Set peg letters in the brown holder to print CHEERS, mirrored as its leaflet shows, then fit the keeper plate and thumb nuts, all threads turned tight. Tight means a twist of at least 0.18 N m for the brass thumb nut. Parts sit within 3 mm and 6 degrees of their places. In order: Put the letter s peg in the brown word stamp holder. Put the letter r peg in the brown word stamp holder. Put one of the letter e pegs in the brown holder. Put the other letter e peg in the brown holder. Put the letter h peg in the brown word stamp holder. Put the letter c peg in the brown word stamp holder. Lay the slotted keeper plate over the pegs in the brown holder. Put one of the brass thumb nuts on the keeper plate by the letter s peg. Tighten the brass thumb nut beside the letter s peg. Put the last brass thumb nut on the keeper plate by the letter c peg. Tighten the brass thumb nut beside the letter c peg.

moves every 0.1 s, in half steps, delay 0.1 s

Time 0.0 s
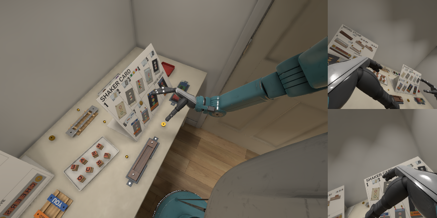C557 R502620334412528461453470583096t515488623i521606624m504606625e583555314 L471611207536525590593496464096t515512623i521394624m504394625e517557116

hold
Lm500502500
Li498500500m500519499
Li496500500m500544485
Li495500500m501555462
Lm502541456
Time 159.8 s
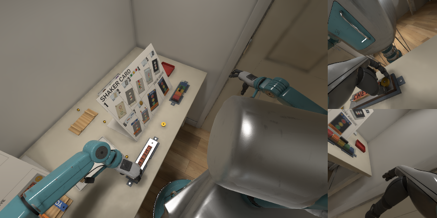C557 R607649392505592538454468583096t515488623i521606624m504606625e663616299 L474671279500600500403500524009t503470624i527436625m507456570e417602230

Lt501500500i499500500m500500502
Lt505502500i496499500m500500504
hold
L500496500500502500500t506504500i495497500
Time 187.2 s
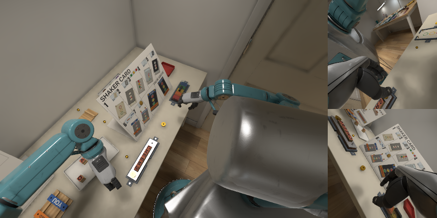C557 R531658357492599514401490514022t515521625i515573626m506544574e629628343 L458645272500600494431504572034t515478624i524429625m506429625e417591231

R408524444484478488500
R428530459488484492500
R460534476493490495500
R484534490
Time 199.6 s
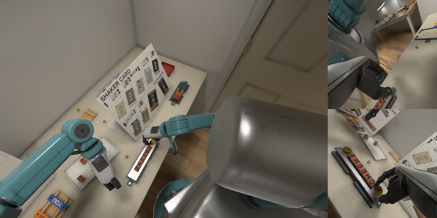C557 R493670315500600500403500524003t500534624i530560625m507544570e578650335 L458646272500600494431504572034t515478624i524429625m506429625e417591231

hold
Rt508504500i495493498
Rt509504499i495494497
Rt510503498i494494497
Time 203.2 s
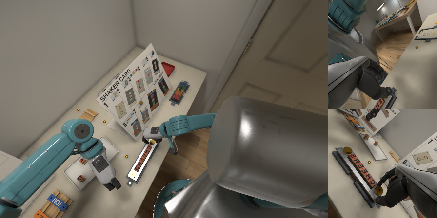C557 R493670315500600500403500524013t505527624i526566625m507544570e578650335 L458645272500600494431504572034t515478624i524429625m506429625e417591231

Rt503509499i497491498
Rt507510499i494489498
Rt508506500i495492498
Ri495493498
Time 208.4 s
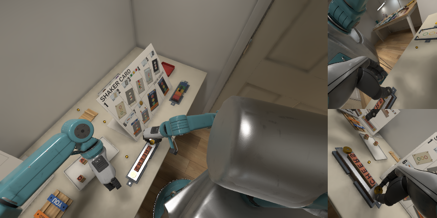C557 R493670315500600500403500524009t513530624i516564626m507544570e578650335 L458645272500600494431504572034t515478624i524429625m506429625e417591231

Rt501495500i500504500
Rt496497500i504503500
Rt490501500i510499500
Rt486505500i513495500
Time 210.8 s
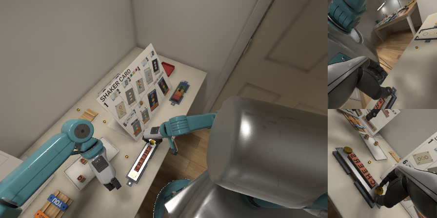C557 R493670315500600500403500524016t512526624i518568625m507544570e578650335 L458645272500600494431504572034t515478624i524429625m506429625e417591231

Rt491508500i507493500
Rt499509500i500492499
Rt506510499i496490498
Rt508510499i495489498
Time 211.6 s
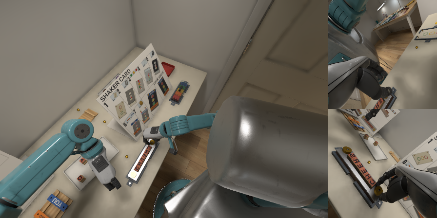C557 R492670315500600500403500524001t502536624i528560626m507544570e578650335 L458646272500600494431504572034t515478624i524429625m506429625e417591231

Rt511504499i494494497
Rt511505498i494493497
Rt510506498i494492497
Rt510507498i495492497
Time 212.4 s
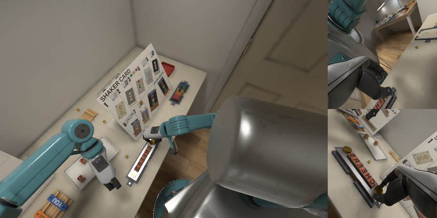C557 R493670315500600500403500524009t513530624i515565625m507544570e579650335 L458645272500600494431504572034t515478624i524429625m506429625e417591231

Rt496497500i506502500
Rt489501500i510498500
Rt486506500i513494500
Rt489508500i510493500
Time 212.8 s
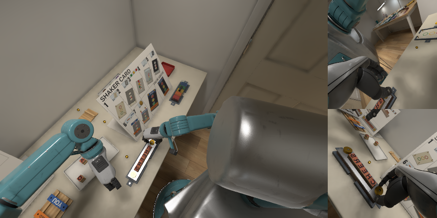C557 R493670315500600500403500524015t510526624i521568625m507544570e578650335 L458645272500600494431504572034t515478624i524429625m506429625e417591231

Rt496508499i504493499
Rt504509499i498491498
Rt507510499i494489497
Rt508506500i495492498
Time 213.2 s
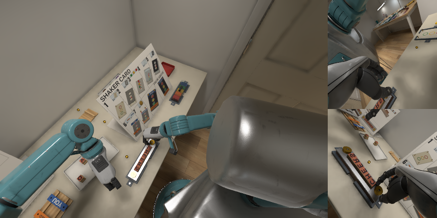C557 R492670315500600500403500524002t501535624i530560625m507544570e578650335 L458646272500600494431504572034t515478624i524429625m506429625e417591231

Rt507504500
Rt508503500i495493498
Rt509503499i495493497
Rt510503498i494493497
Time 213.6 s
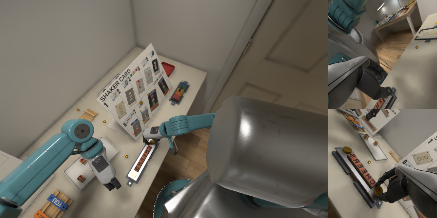C557 R492670315500600500403500524001t503536624i527561626m507544570e578650335 L458646272500600494431504572034t515478624i524429625m506429625e417591231

Rt511504498i494493497
Rt511505498i494493497
Rt511507498i495492497
Ri496491497
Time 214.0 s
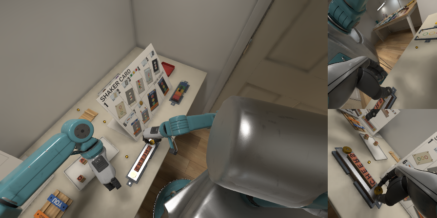C557 R492670315500600500403500524007t509532624i520564626m507544570e578650335 L458646272500600494431504572034t515478624i524429625m506429625e417591231

Rt505499500i497500500
Rt502496500i498503500
Rt501495500i500504500
Rt497496500i503503500
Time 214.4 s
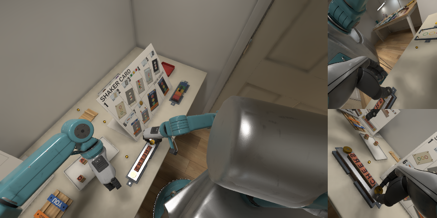C557 R493670315500600500403500524011t514529624i515566626m507544570e579650335 L458645272500600494431504572034t515478624i524429625m506429625e417591231

Rt491500500i509500500
Rt486504500i513496500
Rt487507500i513493500
Rt494508500i507493500
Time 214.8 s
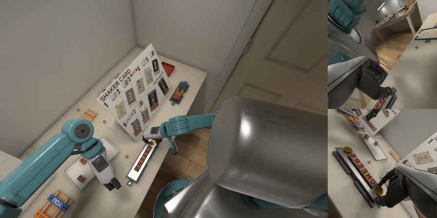C557 R493670315500600500403500524014t506527624i524567626m507544570e578650335 L458645272500600494431504572034t515478624i524429625m506429625e417591231

Rt501509500i499492499
Rt507510499i495489497
Rt507509499i494489497
Rt507504500i496493498
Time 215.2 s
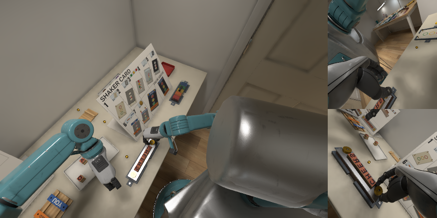C557 R492670315500600500403500524000t502536624i529560625m507544570e578650335 L458646272500600494431504572034t515478624i524429625m506429625e417591231

Rt507503500i495494498
Rt509503499
Rt509503498i494494497
Rt510504498i494494497
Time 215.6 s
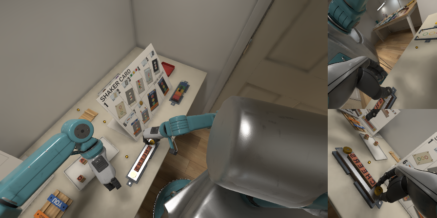C557 R492670315500600500403500524002t504535624i526561626m507544570e578650335 L458646272500600494431504572034t515478624i524429625m506429625e417591231

Rt511505498i494493497
Rt510506498i494492497
Rt510507498
hold
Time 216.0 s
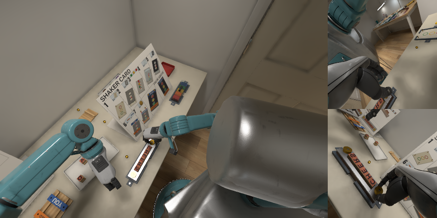C557 R493670315500600500403500524008t510531624i519564625m507544570e579650335 L458646272500600494431504572034t515478624i524429625m506429625e417591231

Rt503498500i499502500
Rt501495500i499505500
Rt499495500i501504500
Rt494498500i506502500
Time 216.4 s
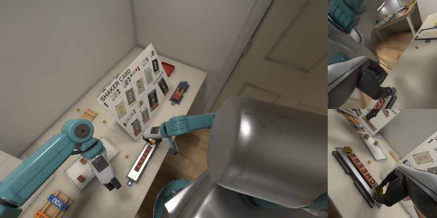C557 R493670315500600500403500524012t515528624i515566625m507544570e579650335 L458645272500600494431504572034t515478624i524429625m506429625e417591231

Rt488503500i512498500
Rt486507500i514494500
Rt490508500i509493500
Rt498508499i502492499
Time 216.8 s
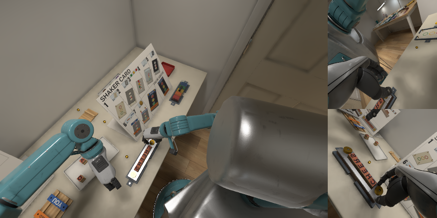C557 R493670315500600500403500524012t504528624i527566625m507544570e578650335 L458645272500600494431504572034t515478624i524429625m506429625e417591231

Rt505509499i496490498
Rt508510499i494489497
Rt507505500i495493498
Rt507504500
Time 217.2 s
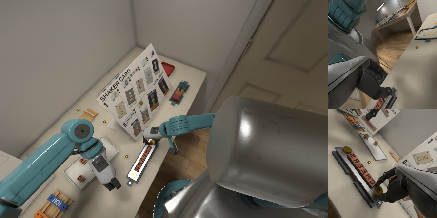C557 R492670315500600500403500524000t502536624i528559625m507544570e578650335 L458646272500600494431504572034t515478624i524429625m506429625e417591231

Rt508504499i496494498
Rt509503499i495494498
Rt510504498i494494497
Rt511505498i494494497
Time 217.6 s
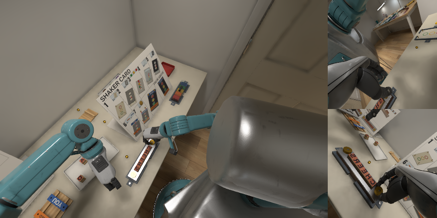C557 R492670315500600500403500524003t504535624i525561626m507544570e578650335 L458646272500600494431504572034t515478624i524429625m506429625e417591231

Rt511506498i494493497
Rt510507498i495492498
Rt509508498
Rt505499500i498501500
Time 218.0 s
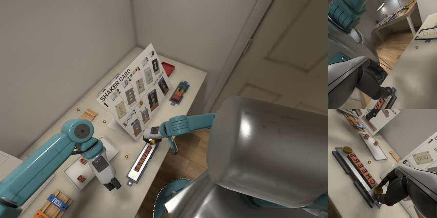C557 R493670315500600500403500524009t511530624i517564625m507544570e579650335 L458645272500600494431504572034t515478624i524429625m506429625e417591231

Rt503496500i499504500
Rt501495500i500504500
Rt496497500i504503500
Rt490501500i510499500
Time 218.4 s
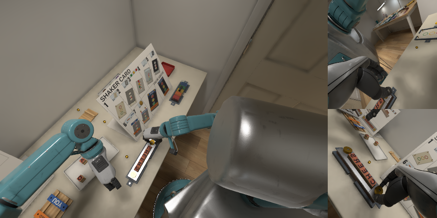C557 R493670315500600500403500524014t515527624i515567626m507544570e579650335 L458645272500600494431504572034t515478624i524429625m506429625e417591231

Rt486505500i513495500
Rt488507500i512493500
Rt494508499i505493499
Rt502509499i498491498
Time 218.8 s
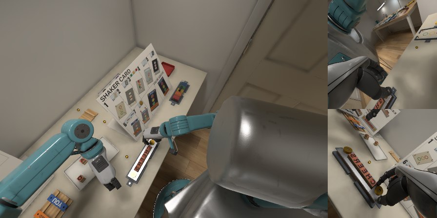C557 R493670315500600500403500524010t501529624i529564626m507544570e578650335 L458645272500600494431504572034t515478624i524429625m506429625e417591231

Rt507510499i494489497
Rt509507500i495492498
hold
Rt508504499i496494498
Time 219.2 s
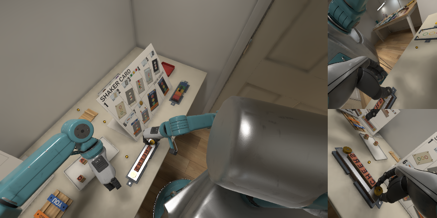C557 R492670315500600500403500524001t502536624i528560625m507544570e578650335 L458645272500600494431504572034t515478624i524429625m506429625e417591231

Rt509504499i495494498
Rt510504498i494494497
Rt511505498i494494497
Rt511506498i494493497
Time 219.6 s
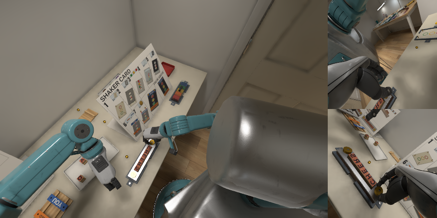C557 R493670315500600500403500524005t506533624i523562626m507544570e578650335 L458646272500600494431504572034t515478624i524429625m506429625e417591231

Rt510507498i494492497
Rt509508498
Rt505499500i497500500
Rt503497500i499503500
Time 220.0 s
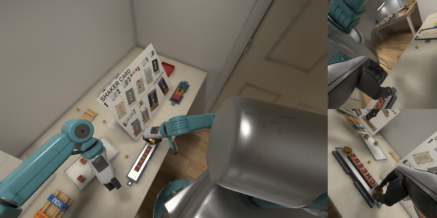C557 R493670315500600500403500524009t513530624i516564625m507544570e579650335 L458646272500600494431504572034t515478624i524429625m506429625e417591231

Rt502495500i500504500
Rt499497500i502503500
Rt493499500i508501500
Rt487504500i512497500
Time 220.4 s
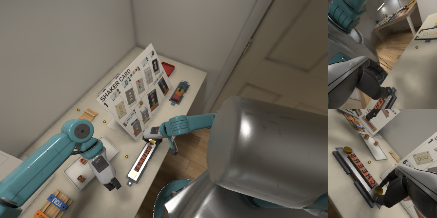C557 R493670315500600500403500524016t514526624i517568625m507544570e578650335 L458645272500600494431504572034t515478624i524429625m506429625e417591231

Rt486507500i513493500
Rt491508500i508493500
Rt499509499i501492499
Rt506510499i496490498
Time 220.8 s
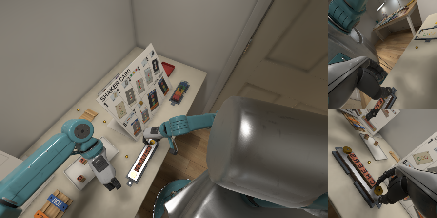C557 R493670315500600500403500524006t499532624i531563626m507544570e578650335 L458646272500600494431504572034t515478624i524429625m506429625e417591231

Rt508510499i494489497
Rt507505500i495492498
Rt508504500i496493498
Rt509503499i495494497
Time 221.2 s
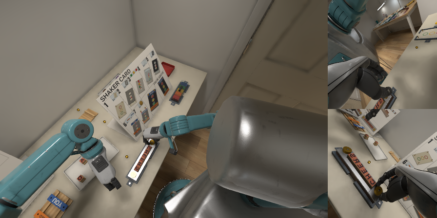C557 R492670315500600500403500524000t502537624i528560626m507544570e578650335 L458646272500600494431504572034t515478624i524429625m506429625e417591231

Rt510503499i494494497
Rt511504498i494494497
Rt511505498i494493497
Rt511506498i495492497
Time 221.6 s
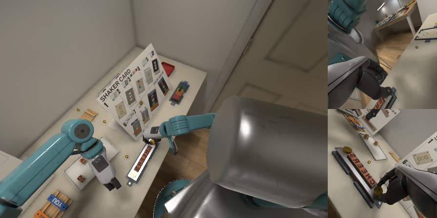C557 R492670315500600500403500524005t506533624i522563626m507544570e578650335 L458646272500600494431504572034t515478624i524429625m506429625e417591231

Rt510507498i495492498
Rt509508498
Rt504497500i498501500
Rt503494500i500504500
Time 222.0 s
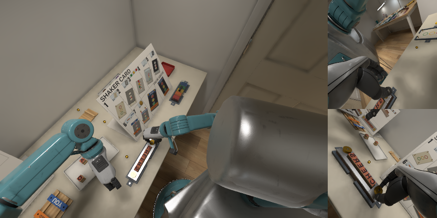C557 R493670315500600500403500524009t513531624i515565626m507544570e579650335 L458645272500600494431504572034t515478624i524429625m506429625e417591231

Rt501495500
Rt495498500i505502500
Rt489502500i511498500
Rt486506500i514495500
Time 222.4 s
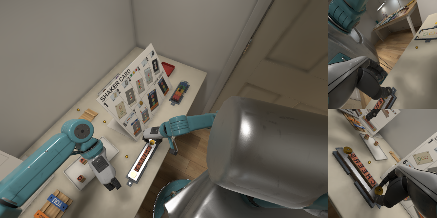C557 R493670315500600500403500524015t512526624i518568626m507544570e578650335 L458645272500600494431504572034t515478624i524429625m506429625e417591231

Rt489508500i510493500
Rt496508500i503492499
Rt503509499i497491498
Rt508510499i495489497
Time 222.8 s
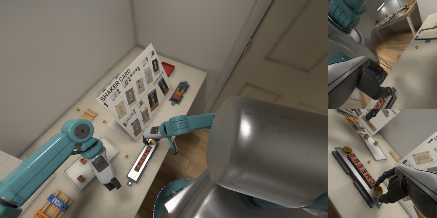C557 R493670315500600500403500524004t500534624i530561626m507544570e578650335 L458646272500600494431504572034t515478624i524429625m506429625e417591231

Rt508506500i495492498
Rt508504500
Rt508503499i495493497
Rt509503499i495493497
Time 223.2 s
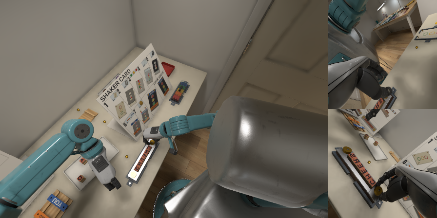C557 R492670315500600500403500524001t503537624i527561626m507544570e578650335 L458646272500600494431504572034t515478624i524429625m506429625e417591231

Rt510503498i494493497
Rt511504498i494493497
Rt511505498i494493497
Rt511507498i495492497
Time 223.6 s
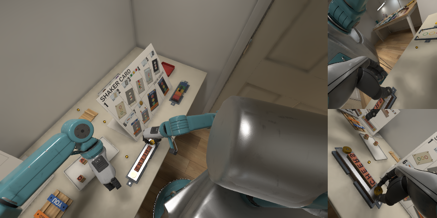C557 R492670315500600500403500524006t507532624i521563626m507544570e578650335 L458646272500600494431504572034t515478624i524429625m506429625e417591231

Ri496492498
Rt505499500i497501500
Rt503496500i499503500
Rt502495500i500504500
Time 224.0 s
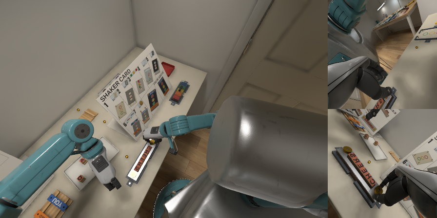C557 R493670315500600500403500524010t513529624i515566626m507544570e579650335 L458645272500600494431504572034t515478624i524429625m506429625e417591231

Rt498496500i503503500
Rt491500500i508500500
Rt486504500i513496500
Rt487507500i513493500
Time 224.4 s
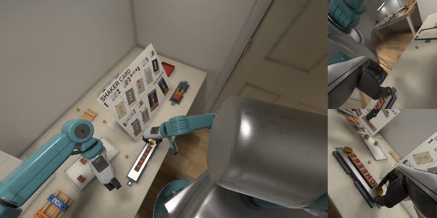C557 R493670315500600500403500524015t509526624i521568626m507544570e578650335 L458645272500600494431504572034t515478624i524429625m506429625e417591231

Rt493508500i507492500
Rt501509500i500491499
Rt507510499i495489497
Rt508509499i494490497
